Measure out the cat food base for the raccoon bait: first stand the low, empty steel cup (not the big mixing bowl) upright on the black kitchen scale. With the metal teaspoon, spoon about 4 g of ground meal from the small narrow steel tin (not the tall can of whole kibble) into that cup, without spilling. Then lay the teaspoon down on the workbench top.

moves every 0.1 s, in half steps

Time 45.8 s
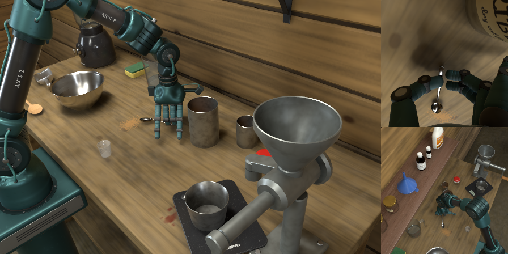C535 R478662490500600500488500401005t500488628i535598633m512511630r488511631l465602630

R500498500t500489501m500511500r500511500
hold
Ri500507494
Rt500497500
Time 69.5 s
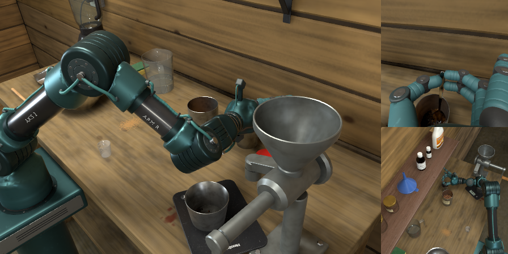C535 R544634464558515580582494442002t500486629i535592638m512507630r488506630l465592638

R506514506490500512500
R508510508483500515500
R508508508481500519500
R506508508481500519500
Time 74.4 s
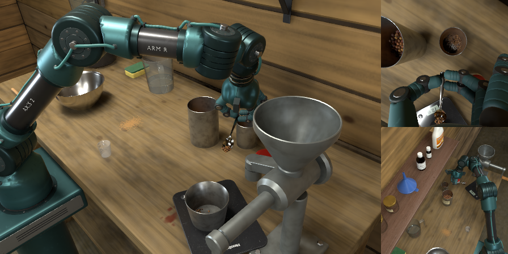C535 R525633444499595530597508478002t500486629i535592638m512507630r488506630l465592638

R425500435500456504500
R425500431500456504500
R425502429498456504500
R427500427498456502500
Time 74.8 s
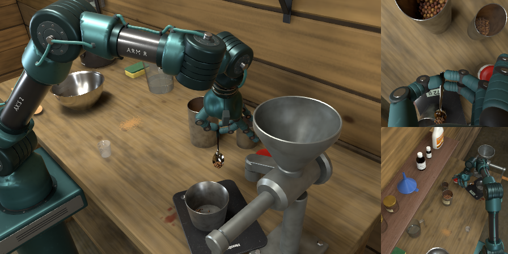C535 R511633431490595528599509508002t500486629i535592638m512507630r488506630l465592638

R431502425500458502500
R437500429502462498500
R448500440502472494500
R458496452504480490500
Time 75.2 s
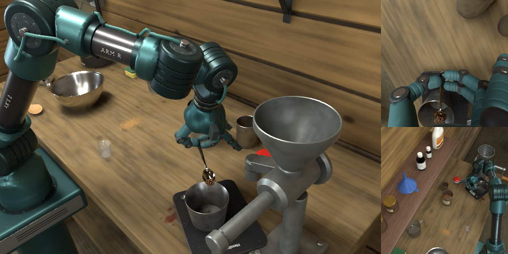C535 R499633418484595526595507532002t500486629i535592638m512507630r488506630l465592638

R473496465509492484500
R487498477513500480500
R495496486517508477500
R500498494519512475500
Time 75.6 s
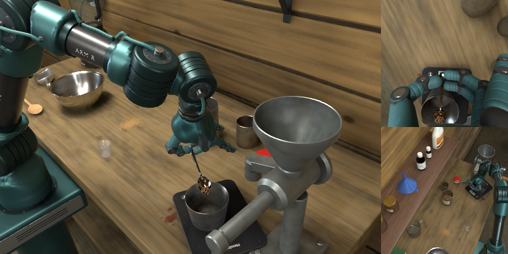C535 R495633413495594533594493534002t500486629i535592638m512507630r488506630l465592638

R502496496521514473500
R502496496521514473500
R500496494521516471500
R500496496521516473500
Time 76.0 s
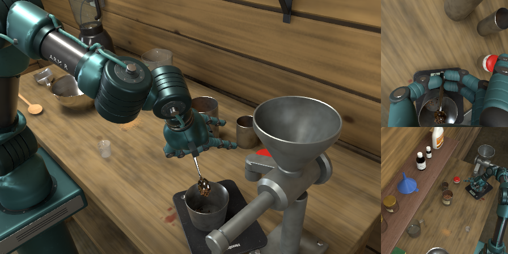C535 R496632412515588545593472523002t500486629i535592638m512507630r488506630l465592638

R500498496521516473500
R500496496521514473500
R498498494519514471500
R496498492521516473500
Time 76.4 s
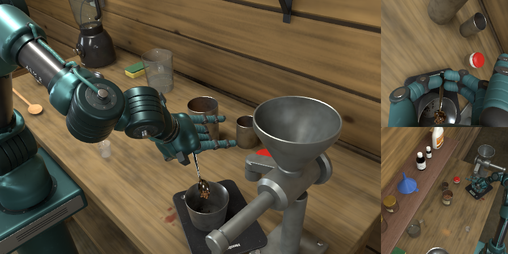C535 R497631411535576554588453508002t500486629i535592638m512507630r488506630l465592638

R496498494521516473500
R496498492521516473500
R496500494521514473500
R494500492521514473500
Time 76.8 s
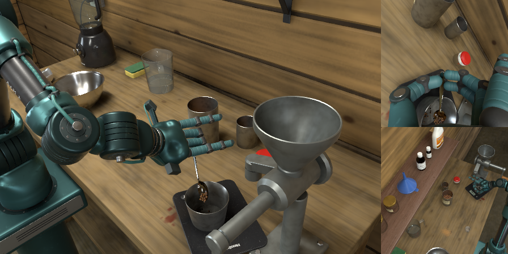C535 R496630410553561559578438492002t500486629i535592638m512507630r488506630l465592638

R494500492521514473500
R492500492519514473500
R492500492517514477500
R494500494515512481500
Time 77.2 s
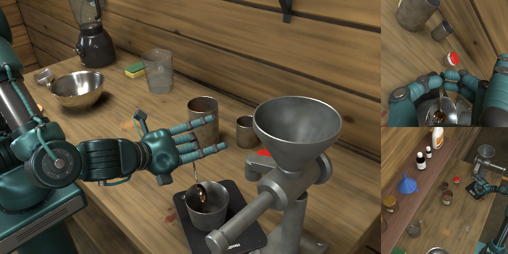C535 R495630409568543560565428477002t500486629i535592638m512507630r488506630l465592638

R496500496513510484500
R496504496511506486500
R498502498506504492500
hold
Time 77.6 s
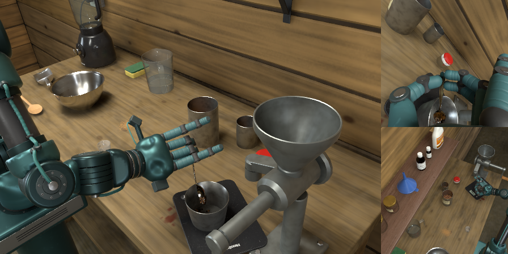C535 R495630408574532559557424469002t500486629i535592638m512507630r488506630l465592638

Rt500504497
hold
hold
hold
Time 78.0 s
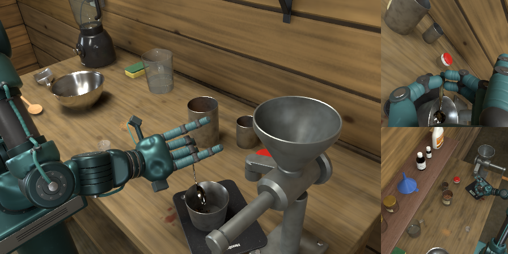C535 R495630408574532559557424468002t500487629i535592638m512508631r488506630l465592638

hold
hold
hold
hold
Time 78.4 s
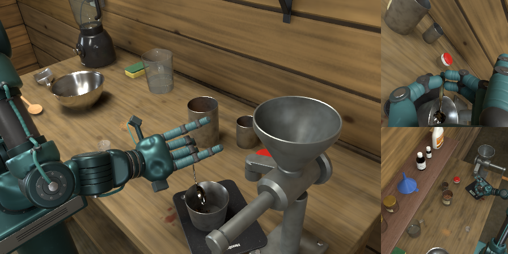C535 R495630408574532559557424469002t500487629i535592638m512508631r488506630l465592638

hold
R498490502
R496480504
R494468508
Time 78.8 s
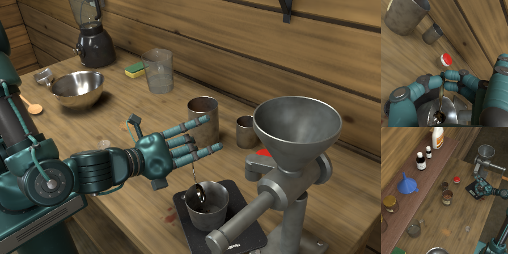C535 R494628408574532559557424469002t500487629i535592638m512508631r488506630l465592638

R494462510
R489462516496500504500
R483466521494500508500
R475478531487500516500
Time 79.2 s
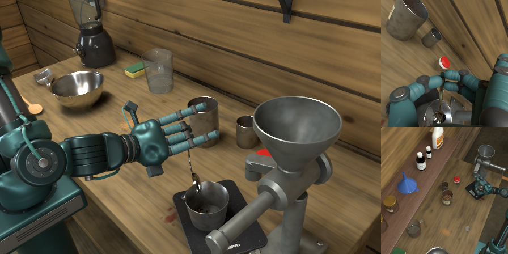C535 R493622410574534558559425470002t500487629i535592638m512508631r488506630l465592638

R469492537483500519500
R468508541479500525500
R472518539479500527500
R479524535477500529500
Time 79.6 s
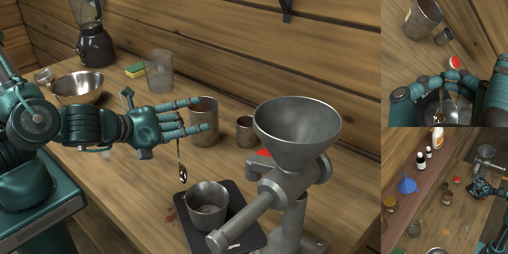C535 R487622418567552553570432479002t500487629i535592638m512508631r488506630l465592638

R483528531477500529500
R485532529475500529500
R487534529475500529500
R485534527475500529500
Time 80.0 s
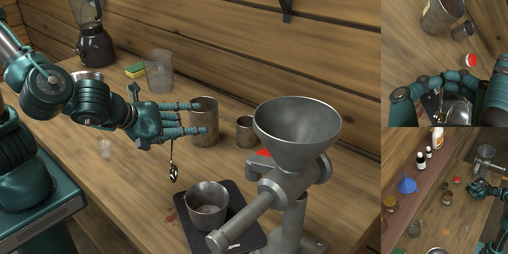C535 R483629424556571543582443488002t500487629i535592638m512508631r488506630l465592638

R485534527475500531500
R483536525475500529500
R481538527475500529500
R475542527475500529500
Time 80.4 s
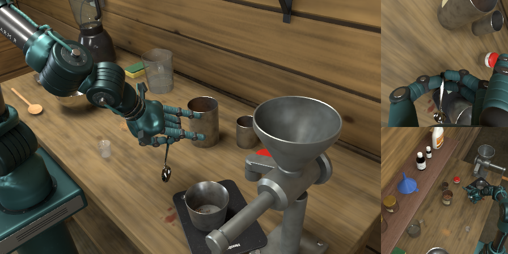C535 R480636428540586530591459496002t500487629i535592638m512508631r488506630l465592638

R473544529475500529500
R467548533475500529500
R465552535475500529500
R463554535477500527500
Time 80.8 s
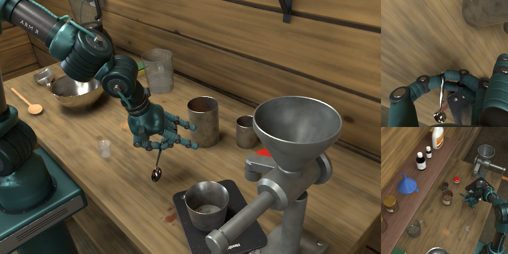C535 R473645434523596515597477502002t500487629i535592638m512508631r488506630l465592638

R467554531479498525500
R471552523483500519500
R479552515487500514500
R488548508494500508500
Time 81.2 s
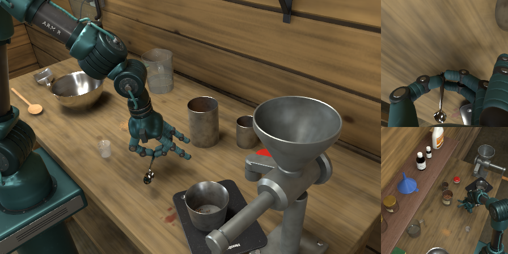C535 R467656439510599504599490504002t500487628i535592638m512508631r488506630l465592638

R496544504
R498538502
R498532502
R500522500
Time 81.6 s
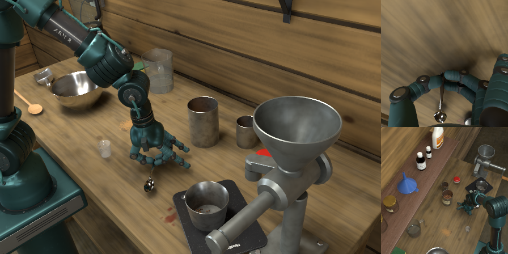C535 R466664439508600503600492504002t500487628i535592638m512508631r488507630l465592638

R502516500
R500512500
R500508500
hold
